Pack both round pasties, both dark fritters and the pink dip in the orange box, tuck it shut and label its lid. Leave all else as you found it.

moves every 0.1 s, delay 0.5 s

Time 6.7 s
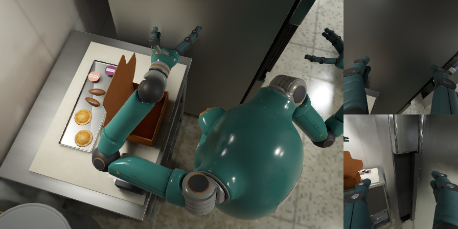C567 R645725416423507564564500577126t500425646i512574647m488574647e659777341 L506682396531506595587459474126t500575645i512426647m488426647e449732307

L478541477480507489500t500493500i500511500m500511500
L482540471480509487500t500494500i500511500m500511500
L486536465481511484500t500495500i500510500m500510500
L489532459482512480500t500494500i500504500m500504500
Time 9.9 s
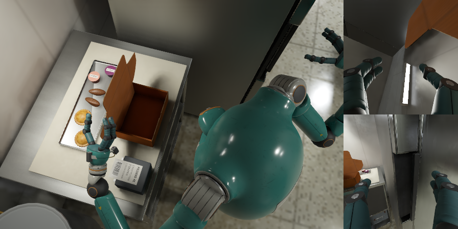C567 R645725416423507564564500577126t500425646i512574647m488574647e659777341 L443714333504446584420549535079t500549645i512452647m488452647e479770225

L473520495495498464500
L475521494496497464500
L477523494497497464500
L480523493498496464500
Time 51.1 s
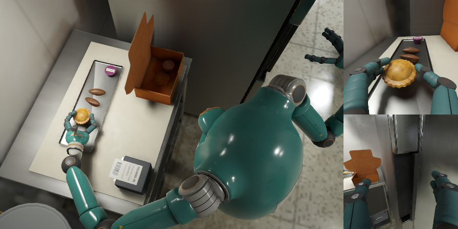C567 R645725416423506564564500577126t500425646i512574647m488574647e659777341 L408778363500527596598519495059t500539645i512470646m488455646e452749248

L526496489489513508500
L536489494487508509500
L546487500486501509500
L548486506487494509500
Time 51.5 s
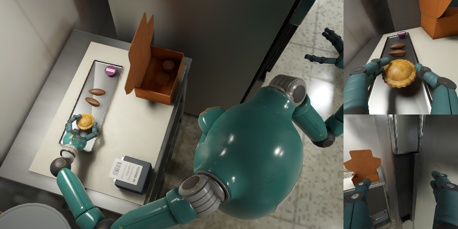C567 R645725416423507564564500577126t500425646i512574647m488574647e659777341 L413777356520539590591526468059t500539645i512470646m488455646e451747248

L546486510489491508500
L543487512491489506500
L539488512493488505500
L536488513494487505500
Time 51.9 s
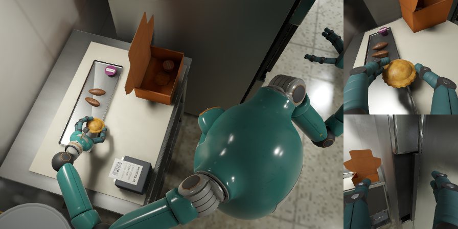C567 R645725416423507564564500577126t500425646i512574647m488574647e659777341 L427775352527557578582529450059t500539645i512470646m488455646e450737244

L535488514494486504500
L536488516493485505500
L536488518493484505500
L538487521493483505500
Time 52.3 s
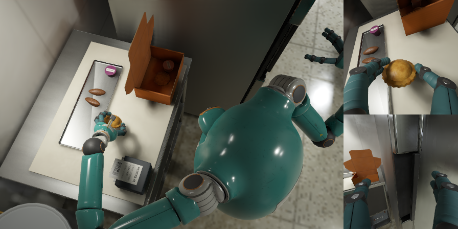C567 R645725416423507564564500577126t500425646i512574647m488574647e659777341 L446769356508571570585532458059t500539645i512470646m488455646e450721241

L539486524493483504500
L539487528492483503500e501490595
L538488533492483501500e513479594
L533490539492486497500e520483580
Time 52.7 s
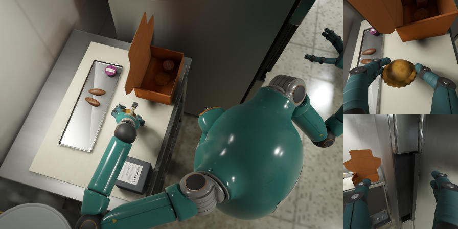C567 R645725416423507564564500577126t500425646i512574647m488574647e659777341 L462764362488577563589536473059t500539645i512470646m488455646e446719252

L523495545494492491500e520495557
L512500548496497485500e515505535
L502502547499501482500e509513519
L497503542501503483500e506520512
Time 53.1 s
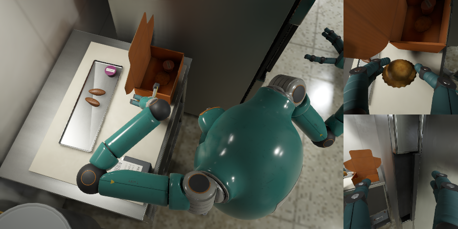C567 R645725416423507564564500577126t500425646i512574647m488574647e659777341 L478758373470582549592539492059t500539645i512470646m488455646e442719287

L495504533501503486500e505519509
L497503522501502491500
L498500510501501496500
L499500502
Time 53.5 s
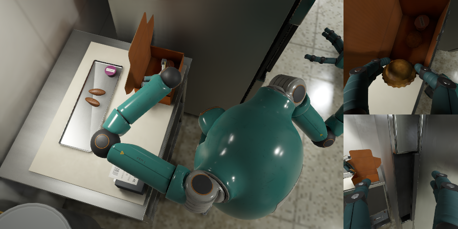C567 R645725416423507564564500577126t500425646i512574647m488574647e659777341 L488756393479590539597523500059t500539645i512470646m488455646e451716314

L499500500501500500500
hold
L500504500
L500512501
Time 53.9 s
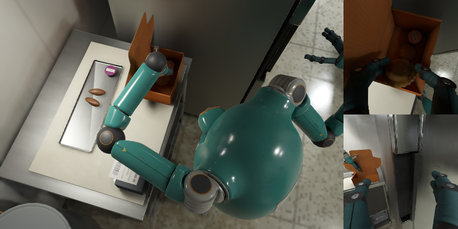C567 R645725416423507564564500577126t500425646i512574647m488574647e659777341 L487758405496592539600506496059t500539645i512470646m488455646e453722319

L500524502
L500535504501500500500
L500539504
L500536503
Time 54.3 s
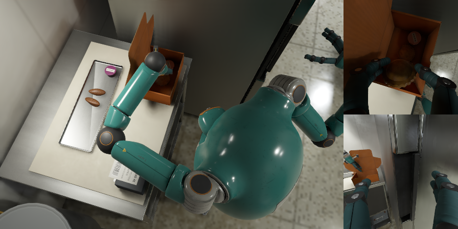C567 R645725416423507564564500577126t500425646i512574647m488574647e659777341 L486758406497592540600505496059t500539645i512470646m488455646e453723319

L500528501
L500521498498499500500
L500516495496499500500
L500512493494500499500
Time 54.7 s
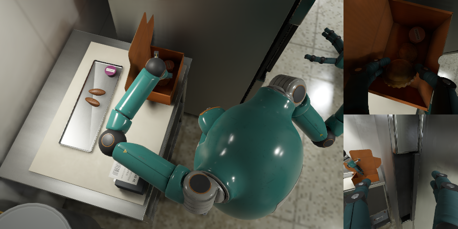C567 R645725416423507564564500577126t500425646i512574647m488574647e659777341 L486770407497591540600505496059t500539645i512470646m488455646e454728319

L499512493493500499500e501498504
L499510494493500500500t500503501i500495501m500503501
L500508495494500500500t500511501i500488501m500494501
Lt500517501i500482501m500487501
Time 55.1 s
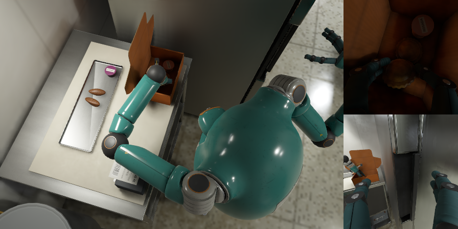C567 R645725416423507564564500577126t500425646i512574647m488574647e659777341 L486781407496592539600505497059t500538645i512470646m488455646e455736318

Lt500516500i500486500
Lt500509500
Lt500503500
hold
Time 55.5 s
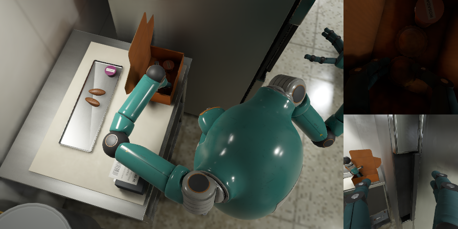C567 R645725416423507564564500577126t500425646i512574647m488574647e659777341 L486786404497596529600504496050t500534645i512468646m488465646e455736319

Lt500499500
hold
hold
hold
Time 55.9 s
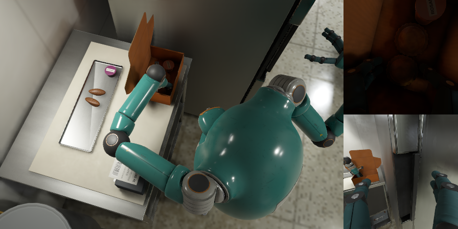C567 R645725416423507564564500577126t500425646i512574647m488574647e659777341 L486787403497596528600504496080t500550645i512453647m488452647e456736320

L502490501
L504479501
L506467500500499500500
L506460496500498499500t500496500i500504500m500503500
L500459484501495499500t500488500i500512500m500511500
L492462471502492498500i500512500
L487465463503491498500t500491500i500512500m500511500e482484467
L485467460503490498500t500498500i500501500m500502500e482484462
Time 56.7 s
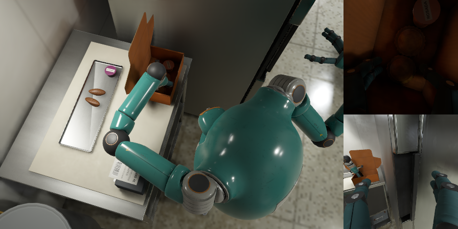C567 R645725416423507564564500577126t500425646i512574647m488574647e659777341 L487782403497596528600504496080t500549645i512452647m488452647e456734321

L485469459503489497500t500496499i500503499m500503499e484486461
L485471459503489497500t500497500i500504500m500504500
L483470459503489498500t500495500m500505500
L480470460503488498500t500496500i500504500m500505500
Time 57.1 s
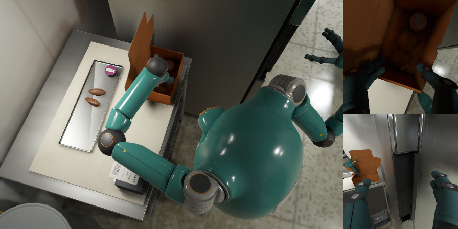C567 R645725416423507564564500577126t500425646i512574647m488574647e659777341 L487765397496595530600503504063t500540645i512461647m488460647e452726317

L475476463503486498500i500502500m500502500
L468482468503484499500t500494499i500505499m500505499
L462492478503482499500t500499500i500501500m500502500
L458502489502482500500t500496500i500504500m500504500
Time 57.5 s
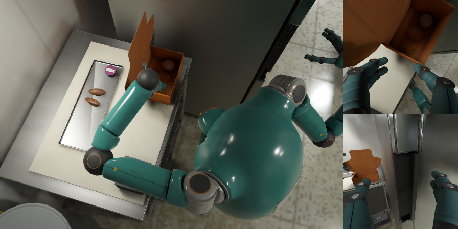C567 R645725416423507564564500577126t500425646i512574647m488574647e659777341 L480751379495594534598498520053t500536645i512466646m488465647e445720299

L456513501501482501500t500502501i500499501m500499501
L455521510501483502500m500499500
L457527517500485503500i500498500
L460529521500486503500t500501500
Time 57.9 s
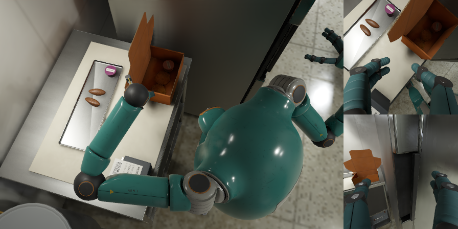C567 R645725416423507564564500577126t500425646i512574647m488574647e659777341 L469740362489592538592494540044t500531645i512470646m488469647e442715280

L462530523500487503500
L463530524500487503500e501511522
L463531525500487503500
L463531525500487503500
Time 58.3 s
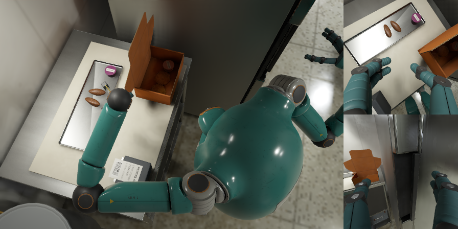C567 R645725416423507564564500577126t500425646i512574647m488574647e659777341 L449744362479591536578493563042t500530645i512471647m488471647e442718274

L467534524499489503500
L472535522500490503500
L485532516
L496525510500498501500
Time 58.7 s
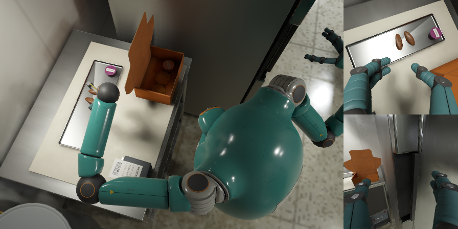C567 R645725416423507564564500577126t500425646i512574647m488574647e659777341 L432757371469590530563496578044t500531646i512470647m488470647e442724282

L501514505
hold
hold
hold
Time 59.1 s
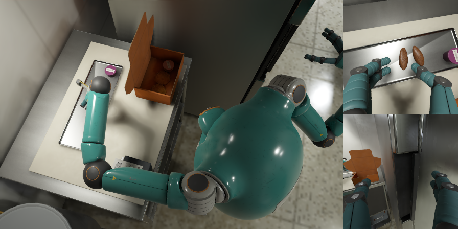C567 R645725416423507564564500577126t500425646i512574647m488574647e659777341 L417772381461589522548499588044t500531646i512470647m488470647e444730294

L500506501501500500500
L499511501501499500500e500502500
L498513501
L497513501501498499500
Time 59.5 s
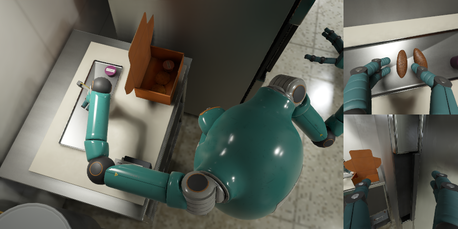C567 R645725416423507564564500577126t500425646i512574647m488574647e659777341 L416779383460589522546499589044t500531646i512470647m488470647e445734297

L498514501
L498512501t500496500i500504500m500504500
L500507502500499500500t500488500i500512500m500512500
L502504503t500488500
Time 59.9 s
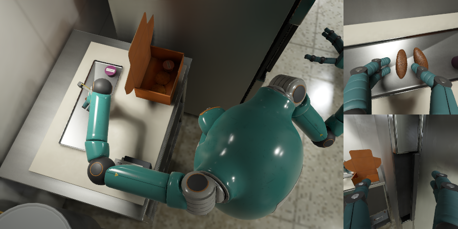C567 R645725416423507564564500577126t500425646i512574647m488574647e659777341 L416781384460589522546499589044t500531646i512470647m488470647e445735296

L502504503t500488500i500512500m500512500
Lt500495500i500505500m500505500
Lt500498499i500502499m500501500
Lt500495498i500504498m500503499
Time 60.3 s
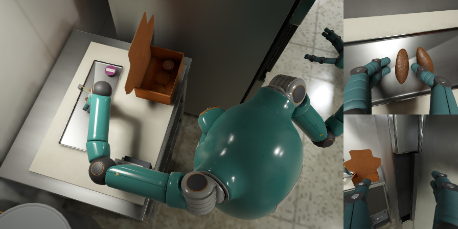C567 R645725416423507564564500577126t500425646i512574647m488574647e659777341 L414786384460589522544498590043t500531646i512471647m488471646e446737297

Lt500492496i500507497m500506498
Lt500491497
L501502501i500507498m500507499
L501494500
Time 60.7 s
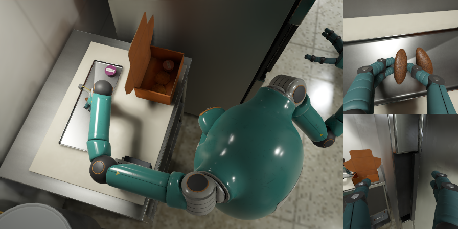C567 R645725416423507564564500577126t500425646i512574647m488574647e659777341 L415787385460589522544498590024t500520646i512480647m488478647e446737298

L501484498i500507498
L504474494501501500500t500494498i500506499m500505499
L511472490501503499500t500495498i500504499m500503499
L524477482501506498500e494489476
L536484475501508497500e494492468
L541488471502509496500e495496466
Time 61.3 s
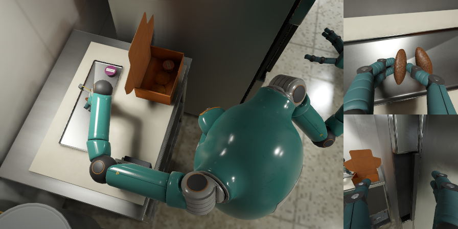C567 R645725416423507564564500577126t500425646i512574647m488574647e659777341 L415786385460589521544498590021t500518645i512481646m488480646e446737298

L543489471502509496500t500494498i500505498m500504499e497497467
L543488472501509496500t500493497i500506498m500505498e498495470
L543488473501510496500e500494473
L545490475500510496500t500492497m500506498e500495477
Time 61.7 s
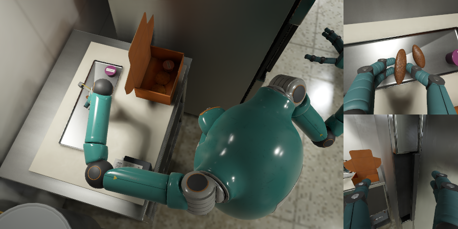C567 R645725416423507564564500577126t500425646i512574647m488574647e659777341 L421775380462589525548496588020t500518645i512482646m488480646e444732291

L546488479500510496500i500506498m500505499e500493485
L548488488499510497500
L548488500497510498500
L543490519495508500500
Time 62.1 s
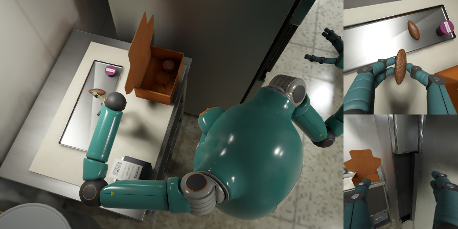C567 R645725416423507564564500577126t500425646i512574647m488574647e659777341 L439769368470590532559491580020t500518645i512482646m488480646e442730277

L534494535494506502500t500494499i500505499m500504499
L524497546493504504500t500496499i500504499m500503499
L516498550493502505500
L511499552493501505500t500495498
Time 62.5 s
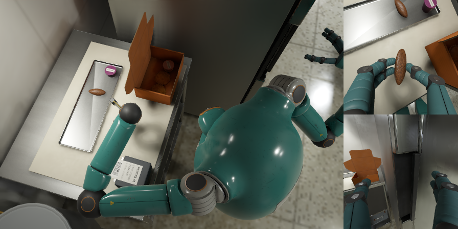C567 R645725416423507564564500577126t500425646i512574647m488574647e659777341 L459765359479591536570488570019t500518645i512482646m488481646e442728271

L509500552494501505500t500494498i500505499m500504499e524487556
L507501552494501505500t500493497
L507500550494500505500t500492497i500506498m500505498
L506501539496500504500m500506498
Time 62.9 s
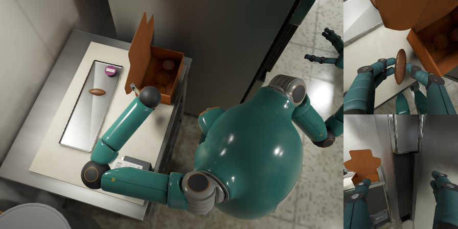C567 R645725416423507564564500577126t500425646i512574647m488574647e659777341 L474762372480593530577496564020t500518645i512482646m488481646e444726296

L504500527498500503500i500507498
L501500513499500502500t500494498i500505498m500504499
Lt500495499i500504499
L499500500
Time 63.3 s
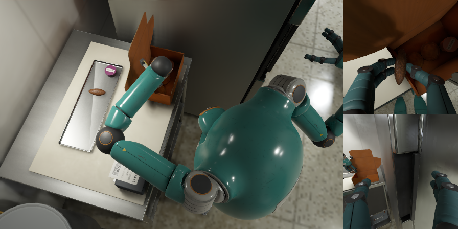C567 R645725416423507564564500577126t500425646i512574647m488574647e659777341 L479761394473594520578509563020t500518645i512482646m488481646e455721321

L499500500501500500500m500503499
L499501500t500494498
L499508501
L499518501
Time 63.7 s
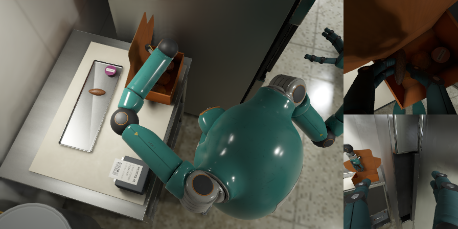C567 R645725416423507564564500577126t500425646i512574647m488574647e659777341 L481762407469594515577516562019t500518645i512483646m488481646e464718333

L498530501
L497538501e499519498
L497537502e500517498
L498531501
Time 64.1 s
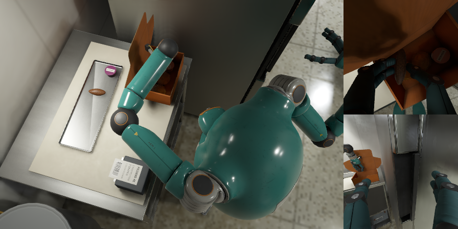C567 R645725416423507564564500577126t500425646i512574647m488574647e659777341 L481762407468594515577516562020t500518646i512482646m488481646e464719333

L498522501
L499516500t500496498i500503499
L499509500t500499500i500501500m500501500
Lt500501500i500499500m500499500
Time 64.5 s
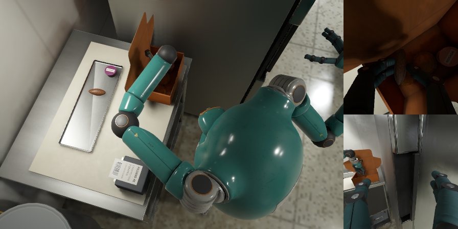C567 R645725416423507564564500577126t500425646i512574647m488574647e659777341 L480774407468594515577516562020t500518646i512482646m488481646e464725333

Lt500502500i500498500m500498500
Lt500503500i500497500m500496500
Lt500504500i500496500m500495500
Lt500507500i500494500m500494500
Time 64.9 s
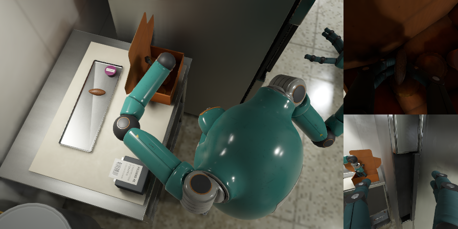C567 R645725416423507564564500577126t500425646i512574647m488574647e659777341 L479784408468594515577516562020t500518645i512482646m488481646e464731332

Li500495500m500497501
hold
Li500498500
hold
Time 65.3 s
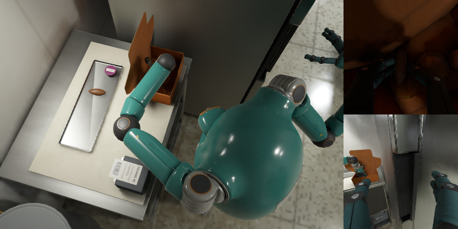C567 R645725416423507564564500577126t500425646i512574647m488574647e659777341 L479785408468594515577516562024t500521646i512480647m488479646e464731332

hold
L503490500
L505478500
L507466498m500499500
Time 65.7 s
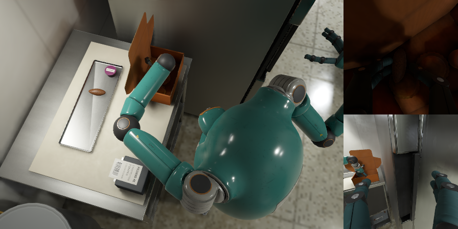C567 R645725416423507564564500577126t500425646i512574647m488574647e659777341 L479785408468594515577516562036t500527646i512474647m488474647e464731332

L507461493501501499500t500503500i500497500m500496500e495478497
L502462479503502497500
L496468464506502495500t500503500i500497500
L491474454507503494500
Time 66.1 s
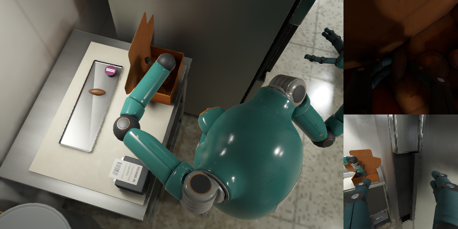C567 R645725416423507564564500577126t500425646i512574647m488574647e659777341 L479784408468594515577516562037t500528646i512474647m488474647e464730332

L489477451508503494500
L488480451508503493500
L485481452507502493500
L476485454506499494500e483498436
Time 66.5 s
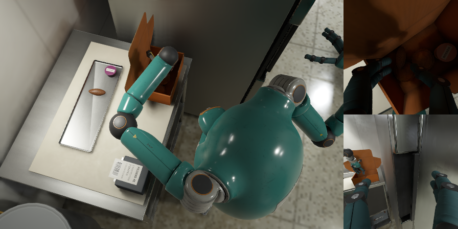C567 R645725416423507564564500577126t500425646i512574647m488574647e659777341 L482767404470594518578513561041t500530646i512472647m488471647e461722329

L468490459505497495500
L459498470503494497500
L453505480501491498500
L455509491499490499500
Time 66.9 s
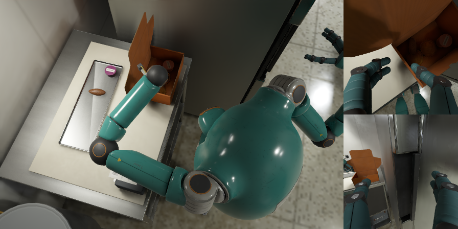C567 R645725416423507564564500577126t500425646i512574647m488574647e659777341 L477757383480593531581498558044t500531646i512470647m488470647e447723306

L459511498498490500500
L461513503497489501500
L459515507496488501500
L458517514496485502500
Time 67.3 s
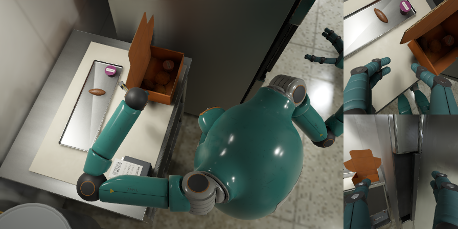C567 R645725416423507564564500577126t500425646i512574647m488574647e659777341 L463752366484591538578488561044t500531646i512470647m488470647e442723280

L458517520496483502500
L465516528496482502500
L473514534496481501500e506500547
L483513540497481501500e511498554
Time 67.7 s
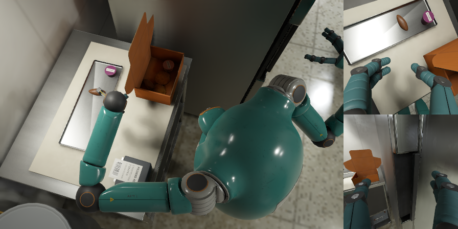C567 R645725416423507564564500577126t500425646i512574647m488574647e659777341 L444757364480592533568489573044t500531646i512470647m488470647e442725275

L491511544498482502500e517498558
L495513546498482502500e523499561
L496518544498483501500e529500560
L497522530499489501500
